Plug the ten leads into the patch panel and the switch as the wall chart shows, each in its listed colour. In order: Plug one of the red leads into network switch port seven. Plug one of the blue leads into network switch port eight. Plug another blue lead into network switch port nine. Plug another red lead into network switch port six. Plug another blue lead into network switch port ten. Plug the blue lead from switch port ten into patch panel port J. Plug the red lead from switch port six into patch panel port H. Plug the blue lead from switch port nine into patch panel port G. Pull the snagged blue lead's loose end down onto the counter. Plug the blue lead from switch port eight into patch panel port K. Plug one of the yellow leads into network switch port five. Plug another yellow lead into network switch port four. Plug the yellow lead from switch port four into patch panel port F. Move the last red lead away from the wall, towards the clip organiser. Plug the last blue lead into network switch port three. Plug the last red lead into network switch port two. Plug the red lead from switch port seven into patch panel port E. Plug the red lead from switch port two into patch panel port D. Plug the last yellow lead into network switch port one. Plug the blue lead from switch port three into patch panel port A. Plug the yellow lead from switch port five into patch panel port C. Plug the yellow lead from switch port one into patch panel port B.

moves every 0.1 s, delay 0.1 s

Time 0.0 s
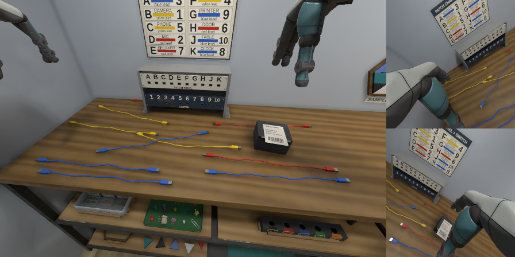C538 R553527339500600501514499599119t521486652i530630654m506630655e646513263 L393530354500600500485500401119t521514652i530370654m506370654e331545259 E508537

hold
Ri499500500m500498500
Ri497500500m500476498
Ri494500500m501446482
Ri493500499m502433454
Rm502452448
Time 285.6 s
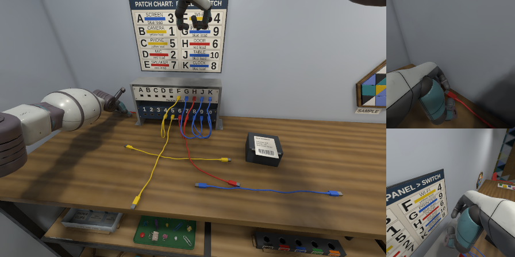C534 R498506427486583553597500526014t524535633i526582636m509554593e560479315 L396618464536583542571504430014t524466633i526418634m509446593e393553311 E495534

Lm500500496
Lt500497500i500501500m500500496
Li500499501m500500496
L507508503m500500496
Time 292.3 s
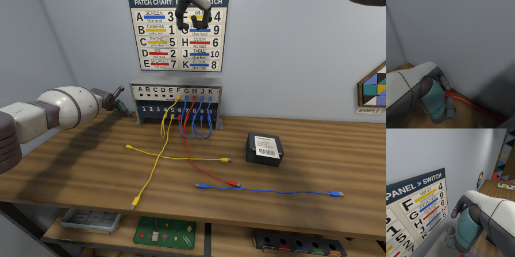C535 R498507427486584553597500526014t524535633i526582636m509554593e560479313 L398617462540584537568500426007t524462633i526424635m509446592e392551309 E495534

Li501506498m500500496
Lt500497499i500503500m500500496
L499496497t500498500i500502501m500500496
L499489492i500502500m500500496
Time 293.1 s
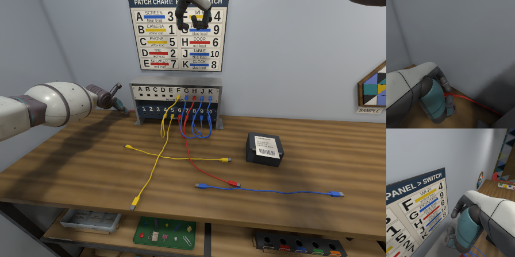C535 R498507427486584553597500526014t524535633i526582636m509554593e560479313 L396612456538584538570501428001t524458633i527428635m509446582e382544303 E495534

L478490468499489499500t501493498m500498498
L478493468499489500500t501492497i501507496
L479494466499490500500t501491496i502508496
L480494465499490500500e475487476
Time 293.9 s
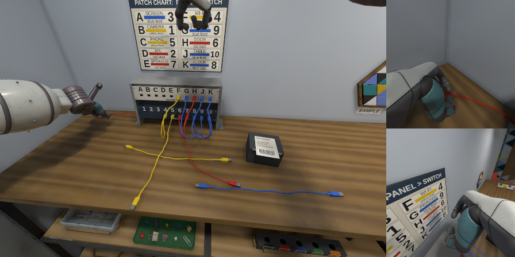C535 R498507427486584553597500526014t524535633i526582636m509554593e560479313 L379606429526583549588500453001t524458633i528429635m509444579e358532282 E495534

L486500462498490500500
L487501462499489500500
L487501462499489500500e484497477
L487501462499490500500e485497477
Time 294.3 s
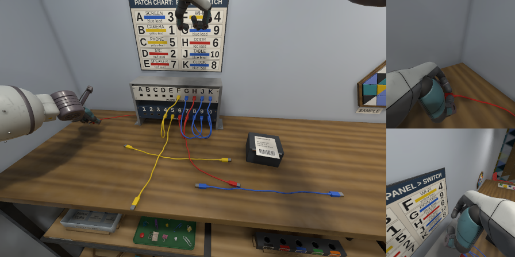C535 R498507427486584553597500526014t524535633i526582636m509554593e560479313 L373605414518583552594500466001t524458634i527429635m509444579e350531272 E495534

L488500462499490500500e486499478
L487499463499490500500e487499478
L487501462498490500500e487499477
L487501462499490500500
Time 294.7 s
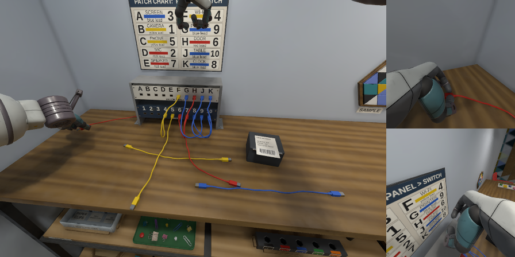C535 R498506427486584553597500526014t524535633i526582636m509554593e560479313 L368605398511583554598500480001t524458634i527429635m509444579e344530262 E495534

L488503462499491500500
L487502463499491500500
L486501463499492500500
L487501462499492500500e489502475
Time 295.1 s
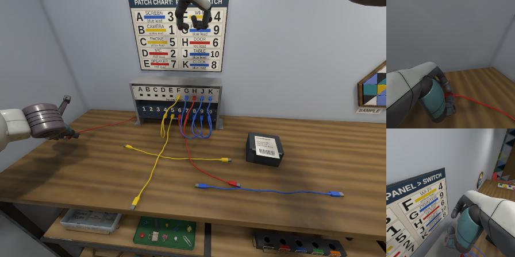C535 R498507427486584553597500526014t524535633i526582636m509554593e560479313 L363605383503583555600500493001t524458634i527429635m509444579e338532252 E495534

L487502462499492500500e490503475
L487502462499493500500e490503474
L486502462499493499500
L487501462499493499500
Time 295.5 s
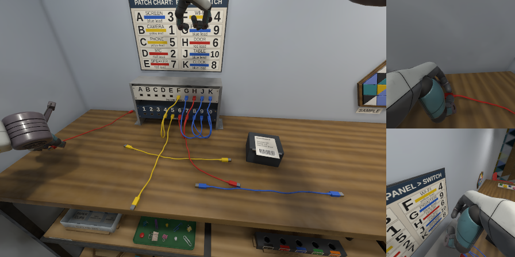C535 R498507427486584553597500526014t524535633i526582636m509554593e560479313 L357606367498583555600500504001t524458634i527429635m509444579e334533241 E495534

L487502462499493500500
L487502462499493500500
L487503463499493500500
L487504463499493500500
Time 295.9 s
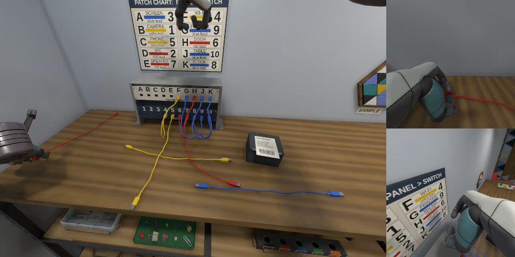C535 R498507427486584553597500526014t524535633i526582636m509554593e560479313 L352606351493584555599500513001t524458634i527429635m509444579e330537229 E495534

L488510465499493500500
L489518470499494500500
L493524479500496500500
L496524491t502492496i501507497
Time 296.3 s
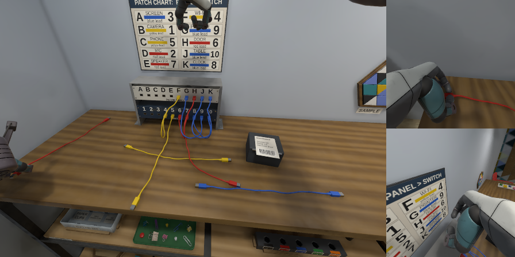C535 R498507427486584553597500526014t524535633i526582636m509554593e560479313 L347610337488584553598500522001t524458634i527429635m509444579e328540218 E495534

L499519498499499500500t501495497i500504498e500500505
Le501497507
Lt501495498
L500502500
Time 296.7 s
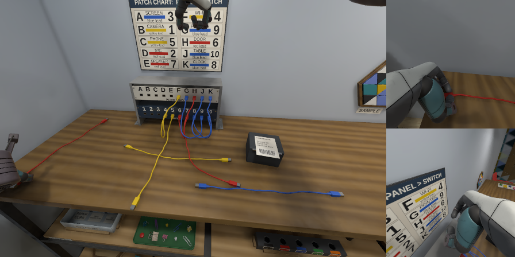C535 R498507427486584553597500526014t524535633i526582636m509554593e560479313 L346617335487584553597500524001t525458633i527429636m509444579e328541218 E495534

Lt501494498i501506498
Lt500497499i500503499
L500502500500500500500t499500500i500500501
Lt500501500i500499500
hold
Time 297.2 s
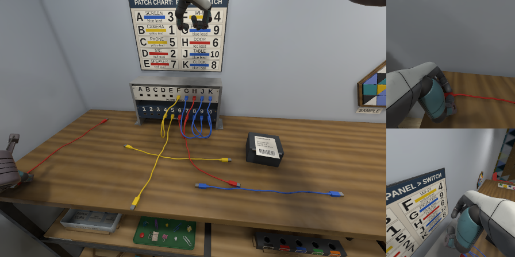C535 R498507427486584553597500526014t524535633i526582636m509554593e560479313 L346617335487584553597500524001t525458633i527428636m509444579e328541218 E495534

Lt500502500i500498500
Lt500502500i500498500
Lt500506500i499494499m500500501
Lt500509500i499491499m500501506
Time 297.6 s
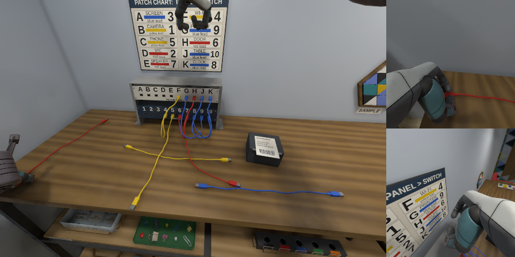C535 R498507427486584553597500526014t524535633i526582636m509554593e560479313 L346617335487584553597500524005t525460633i527426636m509444579e328541218 E495534

Lt500506500m500502509
Lt499502500m500502509
L500494500m500500507
L500484500m500499505
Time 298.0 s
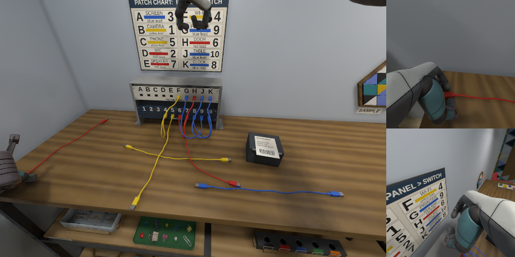C535 R498507427486584553597500526014t524535633i526582636m509554593e560479313 L346617335487584553597500524014t524467633i526418635m509447588e328541218 E495534

L504473499t500499500
L511466498
L515465498m500500501
L514472499
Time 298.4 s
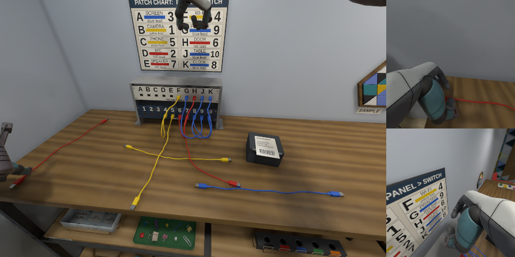C535 R498507427486584553597500526014t524535633i526582636m509554593e560479313 L349606334487584553597500524014t524466633i526417635m509445592e328540216 E495534

L510482500
L505493500
hold
hold
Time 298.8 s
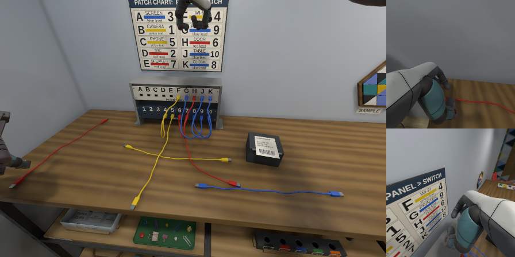C535 R498507427486584553597500526014t524535633i526582636m509554593e560479313 L352600334487584553597500524014t524466633i526417635m509446593e328539217 E495534

hold
L500500500
hold
R502498497500499500500 L503496500500501500500
R506496491500496500500 L507488499500502500500
R511491483500492500500 L519484498500504500500
R516488475500489500500e546498491 L536486498500506500500e502492510
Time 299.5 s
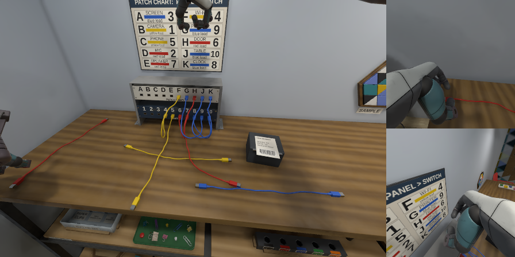C535 R499506426485584553596500528014t524535633i526582636m509554593e563478312 L354598334488584553597500523014t524466633i526417635m509446593e329539216 E495534

R520485470499486500500e557510494 L549492499500509500500e503489519
R523485467499484501500e562515493 L555497500500510500500
R524484466499483501500e561517491 L557501502500511500500
R523482464499483501500e558518488 L557502503500511500500
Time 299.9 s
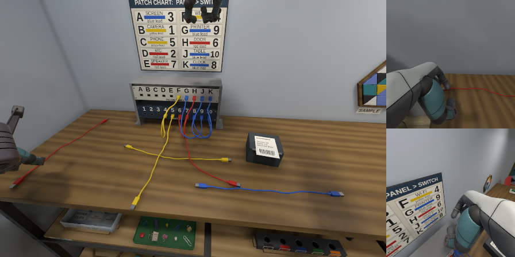C535 R505500414476584549590499545014t524534633i526582636m509554593e584480309 L371594334493584554599500512014t524466633i526417635m509446593e329535223 E495534

R522482465499483500500e551520489 L557502505499511500500
R520484468499485500500e543521491 L557503507499511500500
R517489475499488500500 L557503509500511499500
R512492483499491501500 L557503510500511499500
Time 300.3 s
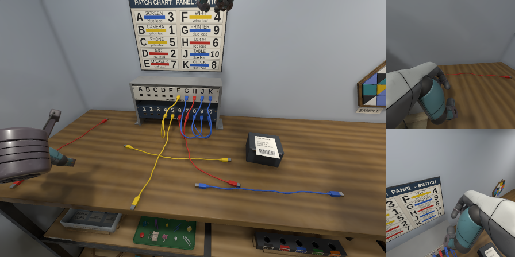C535 R514493400466584543577499563014t524534633i526582636m509554593e605487305 L395595336501584555600501497014t524466633i526417635m509446593e333531239 E495534

R507495489499494500500 L556502508499511499500
R502497495499497500500 L556501507499511500500e523491546
L557502504500511500500e525488545
L558502503500510499500
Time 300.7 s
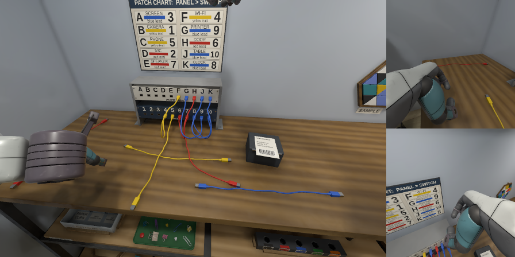C535 R517491394462584539571500570014t524534633i526582636m509554593e612489302 L418596339509584553598500482014t524466633i526417635m509446593e341528258 E495534

L557502501500510499500
L557501500500510500500e531496543
R500500499 L557502498500510500500e533493542
L558502496500510499500e537495541
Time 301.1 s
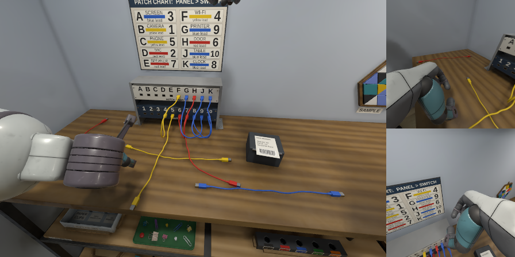C535 R517490394462584539571500570014t524534633i526582636m509554593e611489302 L442596340517584552595501468014t524466633i526417635m509446593e354524276 E495534

L557502495499510499500e538498538
L557501494499510500500e539497537
L556502492500511500500e541498535
L556502490500511499500e543499532
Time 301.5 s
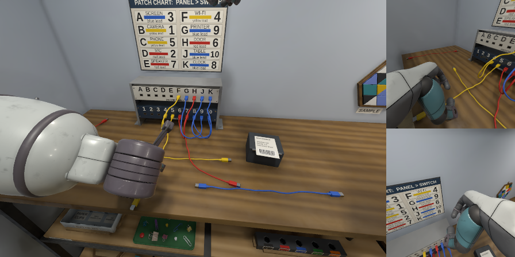C535 R517491394462584539571500570014t524534633i526582636m509554593e611489302 L466597338524584549590500456014t524466633i526417635m509446593e370523292 E495534

L556502489500511499500
L556501488500511499500
L555501486500511500500
L555502484500511500500e547502524
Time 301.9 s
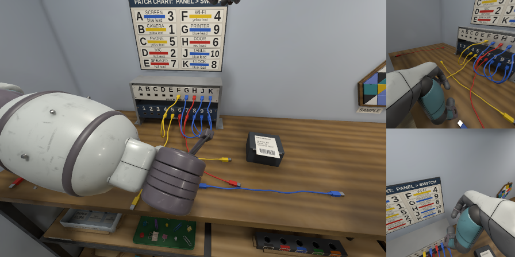C535 R517490394462584539571500570014t524534633i526582636m509554593e611489302 L492597333532584544581500441014t524466633i526417635m509446593e393522308 E495534

L555502484500511499500e548499521
L555501485500512499500e545500518
L555502485500512500500e544503517
L555501488500512500500e546501514
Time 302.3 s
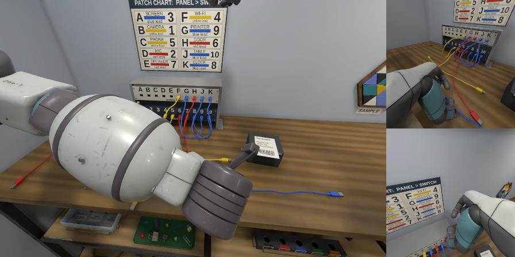C535 R517491394462584539571500570014t524534633i526582636m509554593e611490302 L512599327537584539572500431014t524466633i526417635m509446593e408523315 E495534

L556502490500512499500
L557502492500512499500
L557501495500512499500
L557501496500511499500
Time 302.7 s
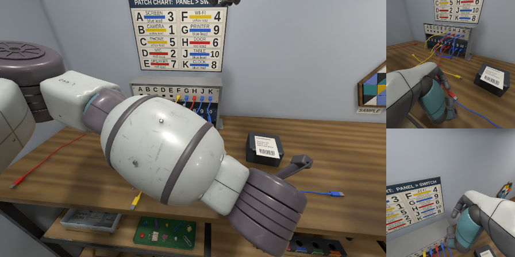C535 R517490394462584539571500570014t524534633i526582636m509554593e611489302 L535599323543584533560501420014t524466633i526417635m509446593e427524320 E495534

L557501497500511499500
L557501497500511499500e541500502
L557501497500511499500e535513503
L557500498500511499500e530539504
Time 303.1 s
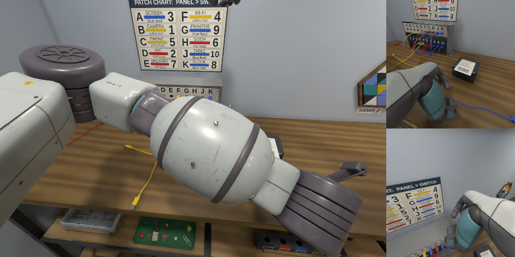C535 R517491394462584539571500570014t524534633i526582636m509554593e611489302 L559600321548584525547500412014t524466633i526417635m509446593e445525321 E495534

L557501498500511499500e528561503
L556501500501511499500e527566500
L557502499501511498500e531554496
L557502498501511498500e535531494
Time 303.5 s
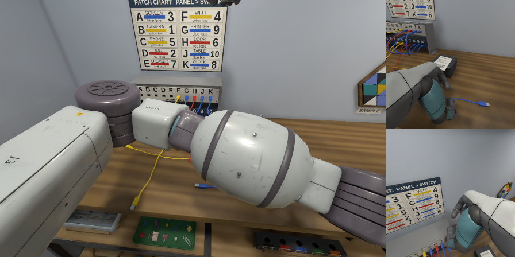C535 R517491394462584539571500570014t524534633i526582636m509554593e611489302 L583600319550585517533500405014t524466633i526417635m509446593e458544322 E495534

L555503498501510498500
L551507499501510499500e532518492
L540512500501508499500e523529492
L524517501e515528493
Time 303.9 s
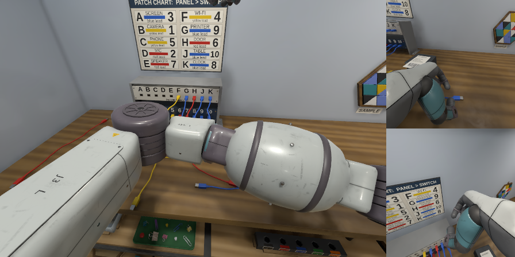C535 R517490394462584539571500570014t524534633i526582636m509554593e611489302 L605602318553585510518500402014t524466633i526417635m509446593e472554320 E495534

L510516501500502498500
hold
hold
L499500501
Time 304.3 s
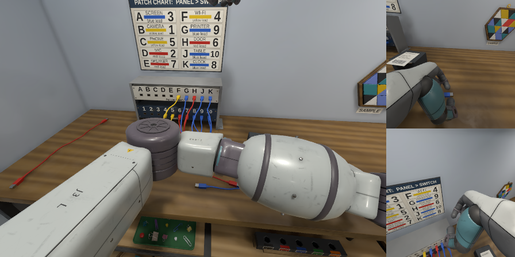C535 R517491394462584539571500570014t524534633i526582636m509554593e611489302 L612607318554584507514500401014t524466633i526417635m509446593e476561317 E495534

hold
hold
hold
hold
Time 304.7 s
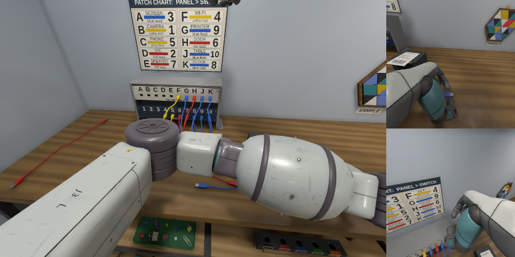C535 R517491394462584539571500570014t524534633i526582636m509554593e611489302 L612608318554584507514500401014t524466633i526417635m509446593e476561317 E495534

L496506506500501500500
L493512513500502500500e487516500
L490517518500503500500e481527499
L491519516500503500500e483526498
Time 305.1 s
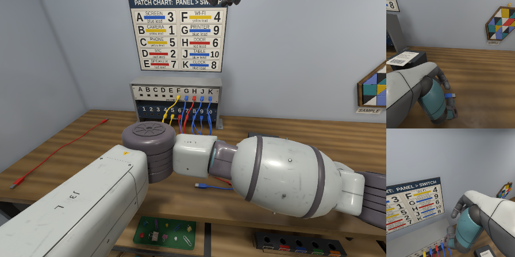C535 R517490394462584539571500570014t524534633i526582636m509554593e611489302 L610611321554584506512500401014t524466633i526417635m509446593e474564318 E495534

L494519510
L498518504
L500512500
hold
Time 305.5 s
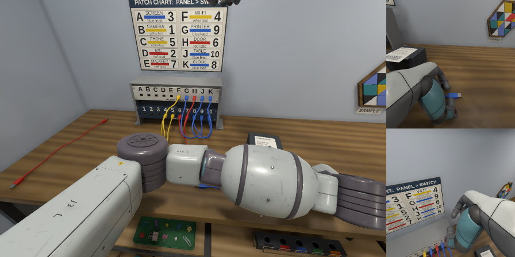C535 R517491394462584539571500570014t524534633i526582636m509554593e611489302 L608618325554584505509500400014t524466633i526417635m509446593e469571317 E495534

hold
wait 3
L500502501
L500504502
hold
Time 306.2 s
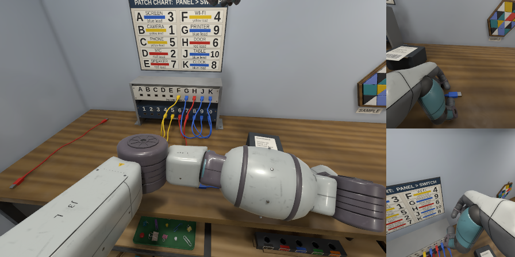C535 R517491394462584539571500570014t524534633i526582636m509554593e611489302 L608619325554584505510500400014t524466633i526418635m509446593e469572317 E495534

L500503501500499500500
L500503501t499500501
Li499500501
hold
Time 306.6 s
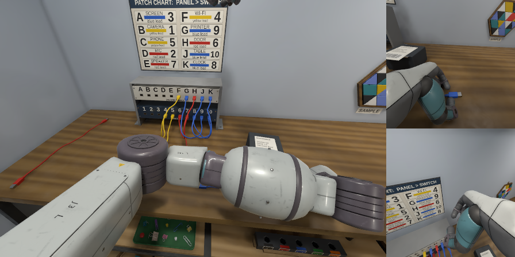C535 R517491394462584539571500570014t524534633i526582636m509554593e612489302 L608619325554584505510500401014t525466633i526418635m509446593e469572317 E495534

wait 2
Lt499497500i500503500
Lt499495500i500505500
hold
Li500505500
Lt499498500i500504500
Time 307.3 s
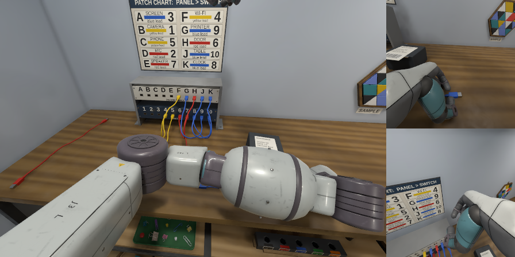C535 R517491394462584539571500570014t524534633i526582636m509554593e612489302 L608619325554584505510500401008t525463633i526423635m509446593e469572317 E495534

Li500504500
Lt499498500i500504500
Lt499497500i500504500
Lt499496500i501504500
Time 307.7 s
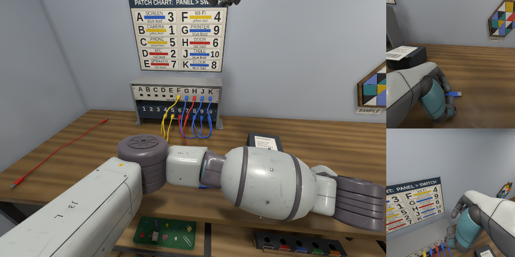C535 R517490394462584539571500570014t524534633i526582636m509554593e612489302 L608619325554584505510500401004t525461633i527427635m509446593e469572317 E495534

Lt499499500i500501500
Lt500496498i501504498m500500497
Lt500492497i501507496m500501496
Lt500491497i501508496
Lt500490497i502509496m500500496
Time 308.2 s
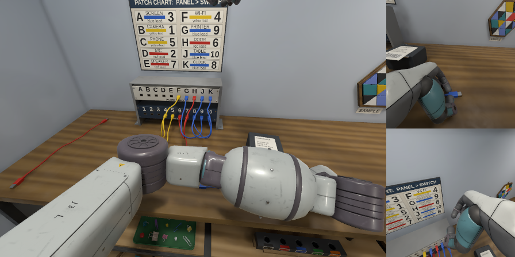C535 R517491394462584539571500570014t524534633i526582636m509554593e611489302 L608619325554584505510500401001t525459632i527429635m509446590e469572317 E495534

L500497500m500500496
L500488500m500500496
L498473502t500493497i501508496m500500496
L493460503500498500500t500496498i500505497m500500496
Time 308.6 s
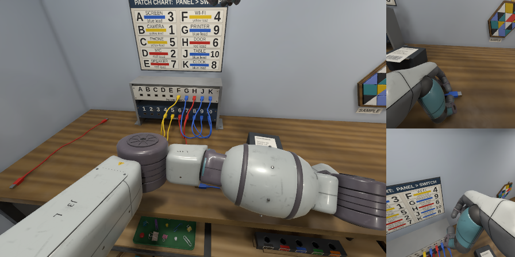C535 R517491394462584539571500570014t524534633i526582636m509554593e611489302 L608616325554584506510500401000t525458633i528429635m509446585e469571317 E495534

L485453506500496500500t500497499i500504498m500500496
L476452509500493501500i500505498m500500497
L469454513500491501500t500495498i501506497m500499498e482458509
L465456515500489501500t500494498m500499498e481452508
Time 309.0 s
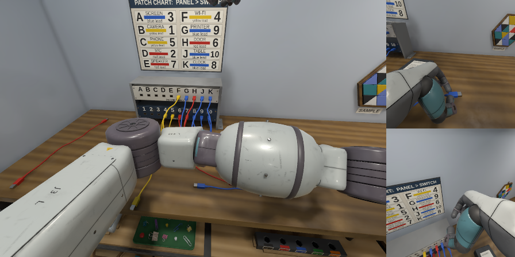C535 R517490394462584539571500570014t524534633i526582636m509554593e611489302 L601597328554584510517500402001t525459633i527429635m509446580e466562320 E495534

L464457515500489501500t500493497i501507496m500498499e480442506
L463459515500488501500t501492497i502508496m500499499e477447504
L463459516500488501500t501491496i502509495e479440500
L463460516500488501500e478449498
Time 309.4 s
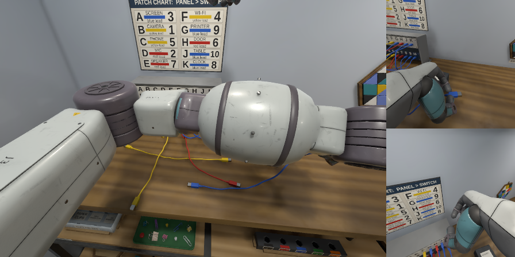C535 R517490394462584539571500570014t524534633i526582636m509554593e611489302 L586580335552584519533501406002t525459633i527429635m509444579e457541322 E495534

L462458517500488501500t501490496i502510495e478462497
L462459516499488502500
L462460517499488502500e478465495
L461461518500488501500e475456491
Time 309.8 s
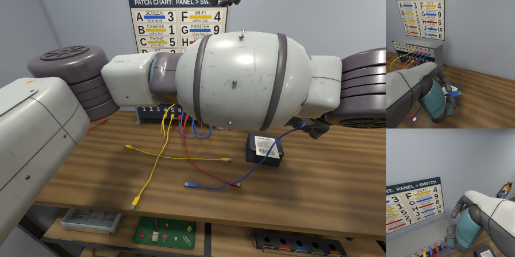C535 R517490394462584539571500570014t524534633i526582636m509554593e612489302 L571563341547584527548501412001t525458633i528429635m509444579e448525321 E495534

L459464518500488501500e474450487
L456469518500487501500t500492497i500509496e472453485
L453475520499487501500t500491496i500510495e471468487
L450483522499486501500t501490496
